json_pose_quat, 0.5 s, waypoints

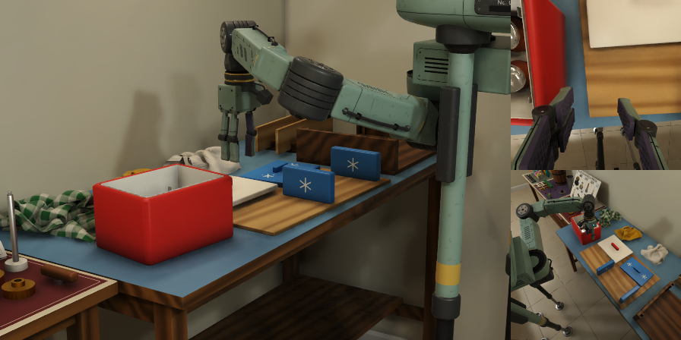R 598 197 170, 1 1 -100, 6 -100 -1, 51. Base. Camera -694 1450 596, 68 -69 -25, -71 -70 -2
{"arm": {"position": [0.598, 0.197, 0.170], "rotation": [0.005, -1.000, -0.030, -0.003], "gripper": 0.051}, "base": [0.000, 0.000, 0.000]}

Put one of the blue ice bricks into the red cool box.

{"arm": {"position": [0.598, -0.005, 0.137], "rotation": [0.000, -0.999, -0.055, 0.002], "gripper": 0.048}}
